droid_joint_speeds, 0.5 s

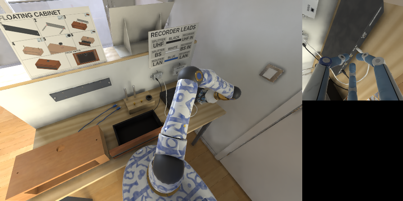R joints 47 57 -53 92 -91 -76 -124, 294 -528 925, 62 -8 -78, -77 10 -63, 21, tips 0 -18 146, 16 9 146, -16 9 147. Torso joints 544. Base. Camera 5 107 1567, 55 -37 -75, -55 -83 0

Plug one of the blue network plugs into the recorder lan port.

[-0.14, -0.10, -0.05, 0.08, -0.13, -0.02, 0.34, 0.85, 0.000, 0.000, 0.000, 0.000, 0.000, 0.000, 0.000, 0.000, 0.000, 0.000, 0.000, 0.000, 0.000]
